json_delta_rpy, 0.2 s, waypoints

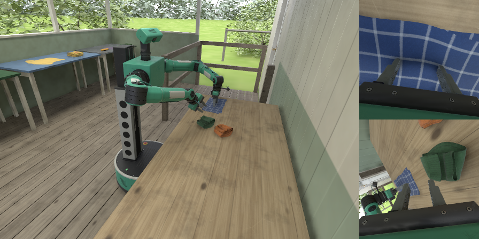R 524 -163 931, 44 62 -66, -37 -54 -75, 38. L 588 226 815, -1 0 -100, -14 -99 0, 76. Base. Camera 648 -1409 1493, -20 86 -47, 97 24 3

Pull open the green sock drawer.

{"right": {"position": {"x": 0.1, "y": -0.2, "z": -0.2}, "rotation": {"roll": 0.0, "pitch": 0.0, "yaw": 0.5}}, "left": {"position": {"x": -0.5, "y": 0.0, "z": -3.6}, "grip": 0.60}, "base": {"forward": 0.2, "left": -0.2, "turn_left": 0.0}}
